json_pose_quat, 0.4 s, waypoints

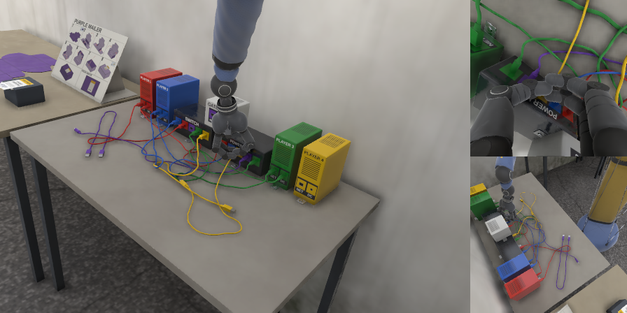R 573 -846 51, 15 -23 -96, 14 97 -21, 0, tips 0 -5 155, 15 3 158, -15 4 157. Base. Camera -517 -733 673, 86 -9 -50, -4 -99 11
{"arm": {"position": [0.573, -0.846, 0.051], "rotation": [0.082, 0.064, 0.988, -0.113], "gripper": 0.000, "thumb": [0.000, -0.005, 0.155], "index": [0.015, 0.003, 0.158], "middle": [-0.015, 0.004, 0.157]}, "base": [0.000, 0.000, 0.000]}

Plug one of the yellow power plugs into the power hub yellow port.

{"arm": {"position": [0.579, -0.851, 0.048], "rotation": [0.079, 0.063, 0.988, -0.113], "thumb": [0.000, 0.007, 0.147], "index": [0.015, -0.010, 0.151], "middle": [-0.015, -0.008, 0.151]}}
